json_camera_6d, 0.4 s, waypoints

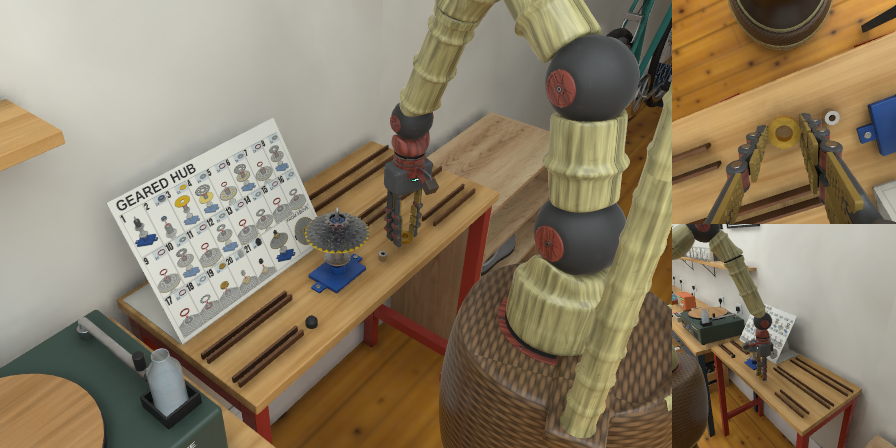R 151 16 1428, 1 80 60, -86 31 -40, 38. Base. Camera 919, -1 -80 -60
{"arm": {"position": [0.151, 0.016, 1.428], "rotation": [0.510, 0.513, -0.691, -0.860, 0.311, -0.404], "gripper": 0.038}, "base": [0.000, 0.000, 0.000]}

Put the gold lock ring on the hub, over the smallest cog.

{"arm": {"position": [0.110, -0.037, 1.357], "rotation": [0.854, 0.305, -0.422, -0.521, 0.516, -0.680], "gripper": 0.027}, "base": [0.000, 0.000, 0.000]}
